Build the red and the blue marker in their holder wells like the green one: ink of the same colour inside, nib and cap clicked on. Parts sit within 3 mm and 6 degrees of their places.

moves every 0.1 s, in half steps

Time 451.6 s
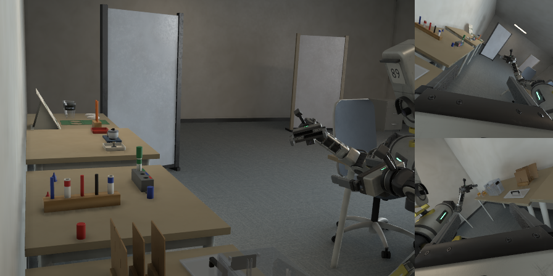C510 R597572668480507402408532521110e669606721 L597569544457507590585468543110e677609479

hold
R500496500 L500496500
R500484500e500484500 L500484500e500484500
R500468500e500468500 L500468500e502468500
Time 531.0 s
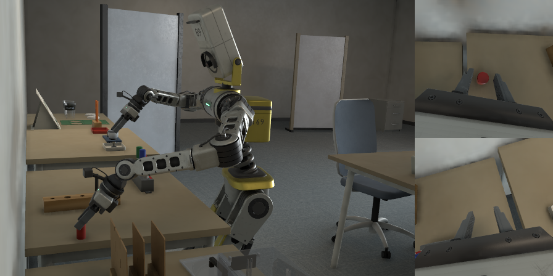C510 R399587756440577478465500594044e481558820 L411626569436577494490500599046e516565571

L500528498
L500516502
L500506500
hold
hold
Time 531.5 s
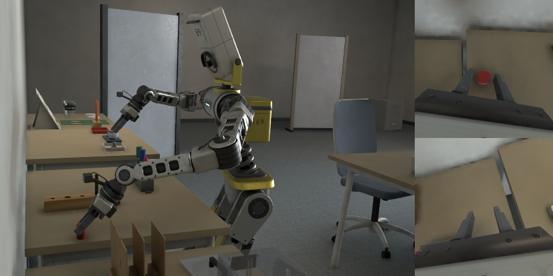C510 R399587756440577478465500594044e481558820 L411629569436577493490500600046e516567572

L500500500500500500460
L500500500500500500460
L500500500500500500463
hold
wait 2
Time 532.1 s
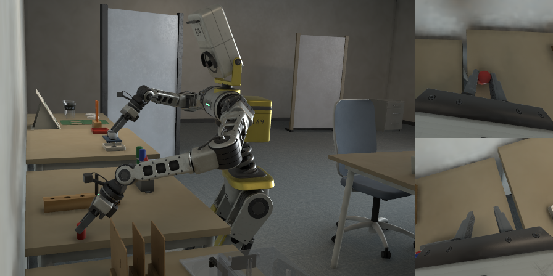C510 R399587756440577478465500594044e481558820 L411629569436577493490500600025e516567572

L500496502
L501480504
L503462513500502500500
L507452539500510500500
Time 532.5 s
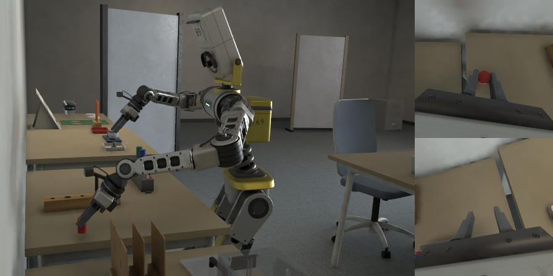C510 R399587756440577478465500594044e481558820 L412623572436577494492500600025e517565571

L513452567500520500500
L517458586500524500500
L518466597502528500500
L519470601502528500500
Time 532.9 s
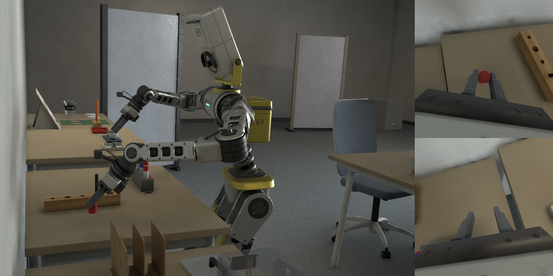C510 R399587756440577478465500594044e481558820 L416614591436576507511500599025e520562570

L521470602500528498500
L521468602500528498500
L521468602500528500500
L521470602500528500500
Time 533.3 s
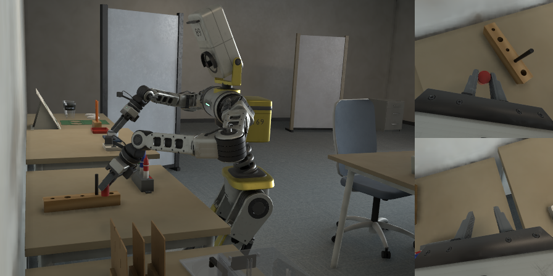C510 R399587756440577478465500594044e481558820 L421607613439577519531501595025e519562570

L521470602502528500500
L521470602502530500500e472504506
L521470602500530500500e463504508
L521470602500528500500
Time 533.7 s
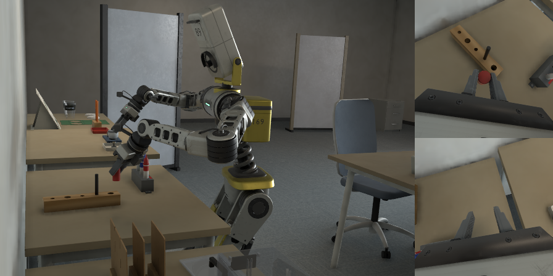C510 R399587756440577478465500594044e481558820 L426601635444577532551501586025e513563572

L524470600500528498500
L524468600500528498500
L522468600500528500500
L524470600500528500500
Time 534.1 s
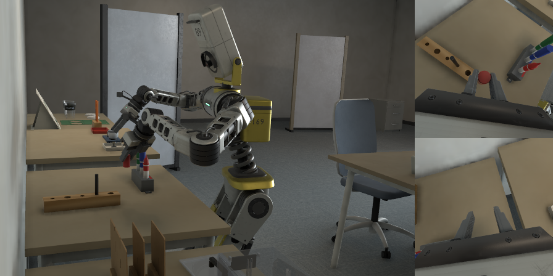C510 R399587756440577478465500594044e481558820 L431594657453577543568500573025e501566576

L524470598502528500500
L520474587502524500500
L517480574500520500500e445498532
L511490550500514500500
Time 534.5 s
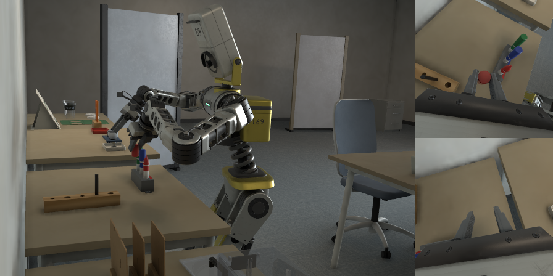C510 R399587756440577478465500594044e481558820 L435589675461577551579500561025e487567584

L506498526500508500500
L504502511
L501502506500502500500
hold
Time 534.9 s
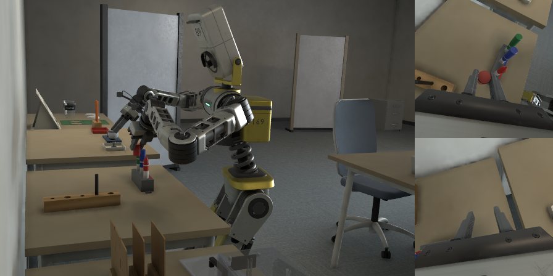C510 R399587756440577478465500594044e481558820 L436589678462577552581500558025e485568586

hold
hold
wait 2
L507500522
L514502546
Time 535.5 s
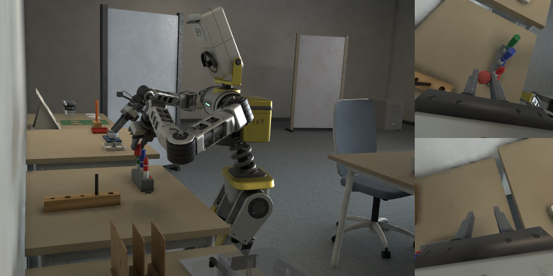C510 R399587756440577478465500594044e481558820 L437589681462577552581500558025e483568587

L517504566
L520504573
L521504569
L517508558
